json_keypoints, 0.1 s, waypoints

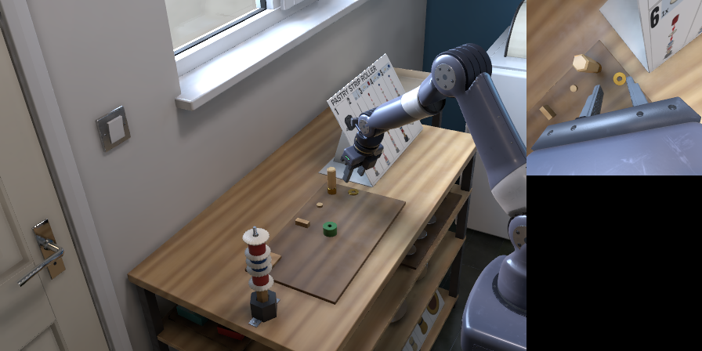R 604 -238 84, 36 -16 -92, -41 -91 0, 45. Base. Camera -25 1044 984, 51 -68 -53, -83 -55 -9
{"arm": {"points": [561.2, -218.5, 194.7, 617.2, -208.5, 84.2, 590.7, -267.5, 84.4]}, "base": [0.0, 0.0, 0.000]}

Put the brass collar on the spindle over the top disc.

{"arm": {"points": [565.0, -229.2, 179.7, 620.9, -220.1, 69.1, 593.4, -278.6, 69.2]}, "base": [0.0, 0.6, 0.000]}
